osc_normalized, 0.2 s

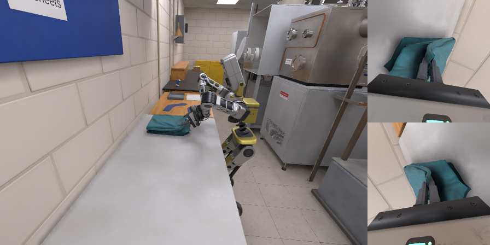R 442 -104 932, 82 -6 -56, -56 4 -83, 6. L 458 98 932, 82 -6 -56, 56 -4 83, 8. Base. Camera 414 1322 1501, 3 -91 -41, -100 -5 4

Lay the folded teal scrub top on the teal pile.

[-0.010, -0.002, -0.038, -0.004, -0.009, 0.001, 0.89, -0.016, -0.001, -0.038, -0.003, -0.013, 0.000, 0.90, 0.000, 0.000, 0.000]
